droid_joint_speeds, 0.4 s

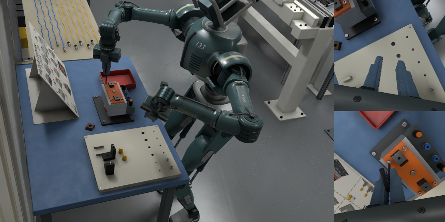R joints 88 29 -78 94 -91 101 5, 472 -101 161, 0 0 -100, -87 49 0, 5. L joints 103 75 -100 122 115 -69 -87, 369 220 156, 0 -48 -88, -77 56 -31, 24. Torso joints 412. Base. Camera 821 1250 1155, -34 -68 -65, -93 34 13

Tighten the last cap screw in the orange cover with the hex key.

[0.00, 0.00, 0.00, 0.01, 0.00, 0.00, -2.18, 1.00, 0.00, 0.00, 0.00, 0.00, 0.00, 0.00, 0.00, 0.78, 0.000, 0.000, 0.000, 0.000]
